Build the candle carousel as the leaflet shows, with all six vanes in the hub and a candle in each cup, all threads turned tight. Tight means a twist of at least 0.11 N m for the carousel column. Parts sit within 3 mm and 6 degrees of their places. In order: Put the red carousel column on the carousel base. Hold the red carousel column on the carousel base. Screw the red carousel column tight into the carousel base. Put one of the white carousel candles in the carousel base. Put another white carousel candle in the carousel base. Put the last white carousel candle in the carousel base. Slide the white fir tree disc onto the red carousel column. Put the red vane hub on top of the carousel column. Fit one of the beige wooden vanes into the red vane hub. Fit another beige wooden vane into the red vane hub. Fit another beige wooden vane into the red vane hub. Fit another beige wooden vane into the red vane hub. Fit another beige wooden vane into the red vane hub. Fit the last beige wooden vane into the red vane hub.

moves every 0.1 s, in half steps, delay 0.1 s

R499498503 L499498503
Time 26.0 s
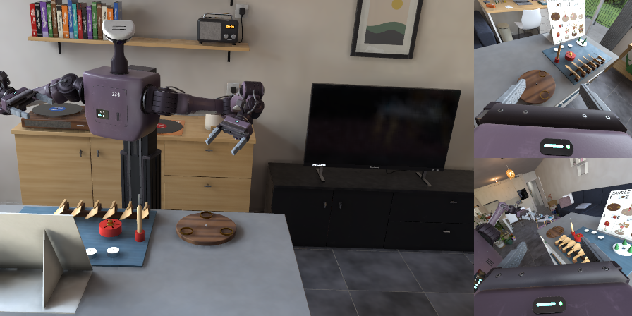C521 R328633680590517461458523412110e253656776 L490655663445553435421495562110e499648772

R499496503 L499494503
R499486503e500488500 L499486503e500488500
R499474503e500474500 L499474503e500474500
R500462504e500464500 L499462503e500464500
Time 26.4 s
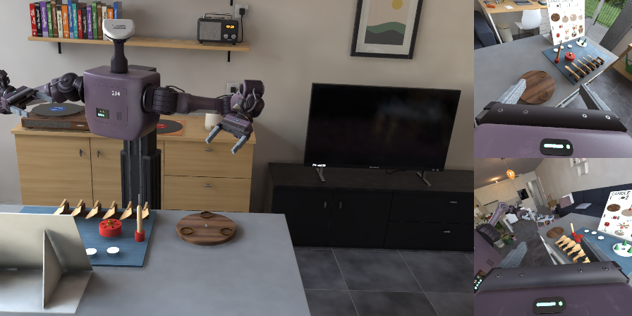C521 R328630679590517461458523412110e253655776 L490653663445553435421495562110e499646772

R500454504e500462496 L499452503e501460497
R497454504e500462496 L499452503e503460496
R499462503e501464497 L499462503e499464498
R499460503e502462499 L499460503e500462500
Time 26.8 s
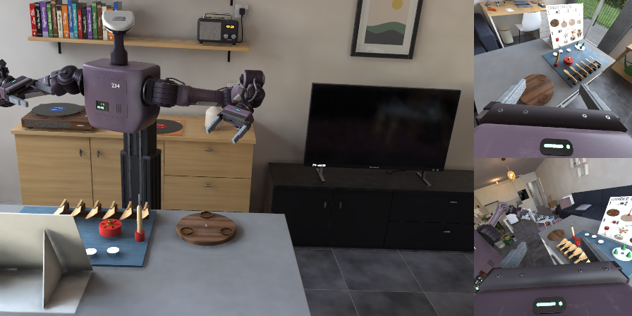C521 R328621680590517461458523412110e253647775 L490644663445553435421495562110e500638771

R499458503e500458500 L499458503e500458500
R499458503e500458500 L500458504e500460500
R499458503e500460500 L500458504e500460500
R497462504e500462500 L499460503e500462500
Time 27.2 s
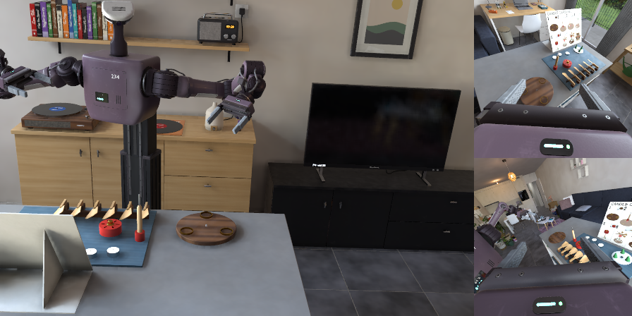C521 R328612679590517461458523412110e253638775 L490635663445553435421495562110e500629771

R497462504e500464500 L499462503e500462500
R500464504e500466500 L499464503e500466500
R500466504e502468499 L499466503e499468498
R499462503e502462499 L499460503e499464498
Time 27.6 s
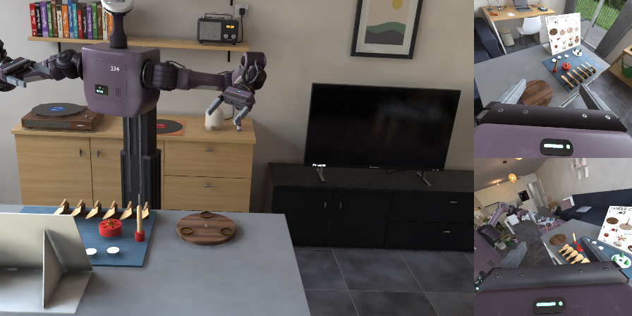C521 R328604680590517461458523412110e253629775 L490626663445553435421495562110e500620771

R499456503e500456500 L499454503e500456500
R499458503e500458500 L499458503e500458500
R500464504e501462502 L497464504e500464500
R500474504e500466504 L497472504e499468503
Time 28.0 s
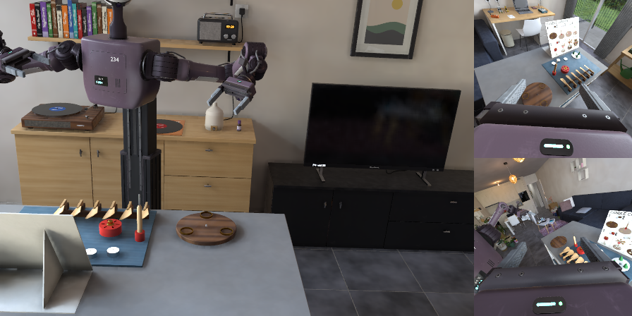C521 R328595679590517461458523412110e253620775 L490618663445553435421495562110e500612771

R499486503e502480504 L500484504e499480503
hold
hold
hold
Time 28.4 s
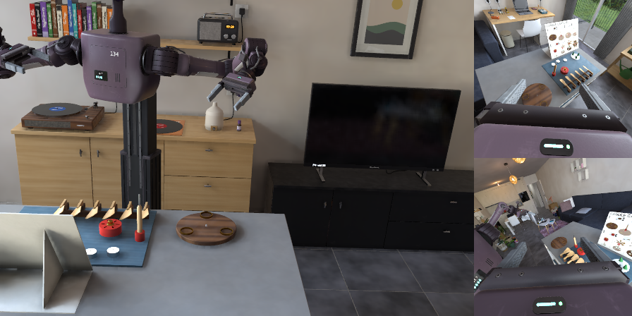C521 R328592679590517461458523412110e253616776 L490615663445553435421495562110e499607772

hold
L499498503
R498498505 B500503503
B500509513
B500518525
